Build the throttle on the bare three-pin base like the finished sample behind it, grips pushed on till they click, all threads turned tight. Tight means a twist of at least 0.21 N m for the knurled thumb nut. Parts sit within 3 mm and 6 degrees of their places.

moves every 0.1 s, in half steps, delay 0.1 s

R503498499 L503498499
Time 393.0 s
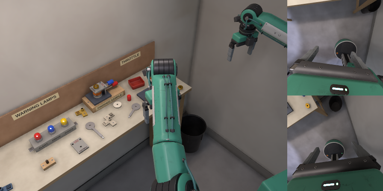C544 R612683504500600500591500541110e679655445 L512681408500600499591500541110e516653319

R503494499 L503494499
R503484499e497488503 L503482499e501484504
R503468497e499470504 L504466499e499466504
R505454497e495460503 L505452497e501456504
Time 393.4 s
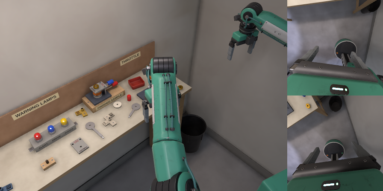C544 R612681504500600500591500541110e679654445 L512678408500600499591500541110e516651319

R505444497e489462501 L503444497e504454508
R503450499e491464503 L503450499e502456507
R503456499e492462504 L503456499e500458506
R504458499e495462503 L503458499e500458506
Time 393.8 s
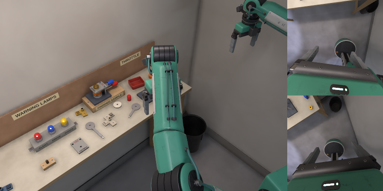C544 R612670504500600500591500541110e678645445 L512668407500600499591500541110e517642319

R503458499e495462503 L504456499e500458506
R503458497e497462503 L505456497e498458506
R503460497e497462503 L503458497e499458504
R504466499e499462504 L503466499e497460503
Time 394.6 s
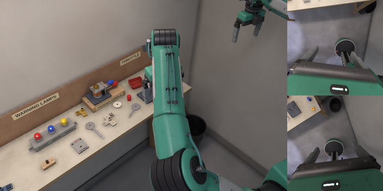C544 R612658504500600500591500541110e680629445 L512655407500600499591500541110e516627318

hold
hold
L504514489510486491500
L500534475522468478500
L486546455535444472500
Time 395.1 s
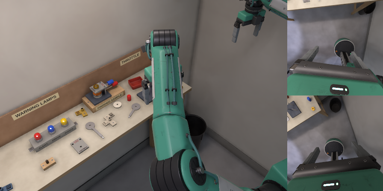C544 R612658504500600500591500541110e679629445 L512657407503600502589497545110e515628316

L472548444540428469500
L467544447540428469500
L469538456537432472500
L477530469531446477500
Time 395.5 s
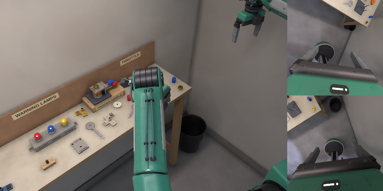C544 R612657503500600500591500541110e679629445 L507667397515593534556463574110e504649291

L490522486521468482500
L497516495515482488500
L501514496511488491500
L500512494511490491500
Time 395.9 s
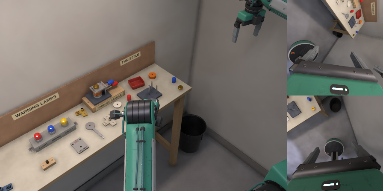C544 R612658504500600500591500541110e679630445 L503673393515582555527443578110e498672281

L498514493512490489500e468594519
L500514494512490489500e456630550
L501516496514490490500e451658589
L508524503518494485500e467670603
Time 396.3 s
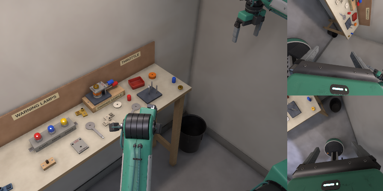C544 R612657504500600500591500541110e679630445 L503676392517575563516434574110e490694286

L518530508522502480500e491654590
L520536505525506477500e514634553
L520542503531512477500e532644543
L521552507539522477500e553664556
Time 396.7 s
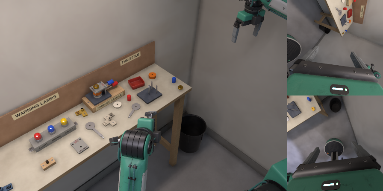C544 R612658504500600500591500541110e680629445 L505683394526561575505422562110e487728304

L523556518542536489500e562650567
L528558530540550507500
L542556537530562529500
L556550540517572550500e486484535
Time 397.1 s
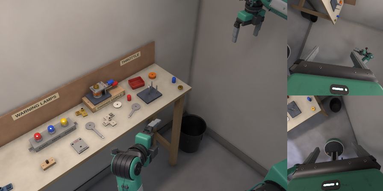C544 R612658504500600500591500541110e679630445 L510695398551535579511407534110e499759318

L557546536504576563500e447416501
L550548527491572569500e437388506
L536552518481564574500e447396543
L525552515474556578500e464414581
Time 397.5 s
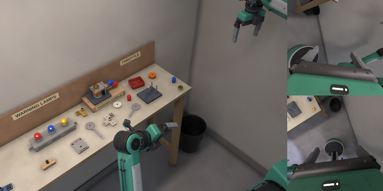C544 R612658504500600500591500541110e680629445 L521706406567558546561421510110e492747322

L511540510474542571500e471414566
L501524504478526560500e471402524
L495518496482514553500e475394500
L494514494483512549500e480392495
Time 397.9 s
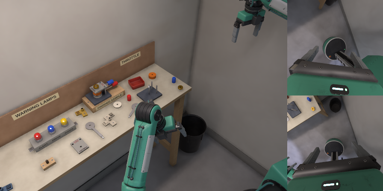C544 R612658504500600500591500541110e680629445 L523716408538592514593463494110e485727334

L493510496486510548500e488400504
R504500501 L492504497487506544500e493412508
L496500499493502527500e497448508
hold
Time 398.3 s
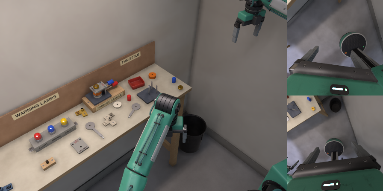C544 R612658504500600500591500541110e679630445 L521718407503600501599497490110e482706333

L501500498
hold
hold
hold
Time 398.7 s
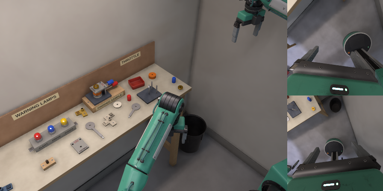C544 R612657504500600500591500541110e679630445 L520718407500600500599500490110e482703333

L506496500
L507496498
L505496497
hold
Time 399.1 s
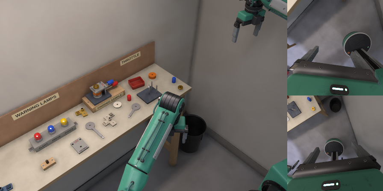C544 R612657504500600500591500541110e679630445 L521718407500600500599500490110e482703334

hold
hold
B504502502
B511505505
B519510509
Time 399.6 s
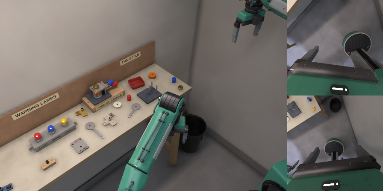C544 R612657504500600500591500541110e678630445 L521718407500600500599500490110e481703334

B527514513
B534518516
B540521519
B546524522
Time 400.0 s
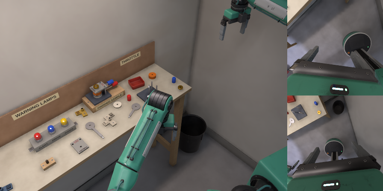C544 R596658511500600500590500544110e664630454 L508718411500600500600500493110e472703336

B551526524
B554528526
B556530527
B557531528
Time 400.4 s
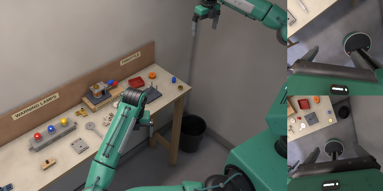C544 R564658521500600500586500550110e637630470 L484718415500600500600500501110e453703338

B557531528
B556530527
B554528526
B550526524
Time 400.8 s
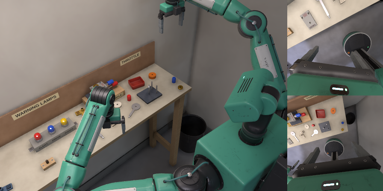C544 R526658530500600500582500557110e604630485 L455718418500600500600500509110e431703338

B545523522
B540521519
B533518516
B526514512
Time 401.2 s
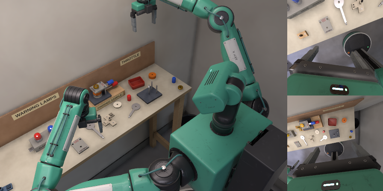C544 R495658536500600500578500563110e576630496 L432718419500600500599500516110e414703337

B518509509
B511505505
hold
hold
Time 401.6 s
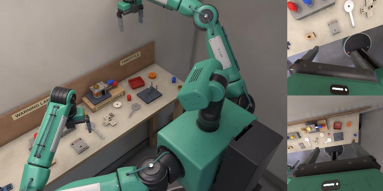C544 R482658537500600500576500565110e564630500 L422718419500600500598500518110e406703337

hold
hold
hold
hold
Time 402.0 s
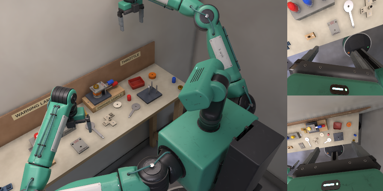C544 R483657537500600500576500565110e564630500 L423718419500600500598500518110e406703337

hold
hold
R501516492500500500460e498510512
R493536483500500500460e506516521
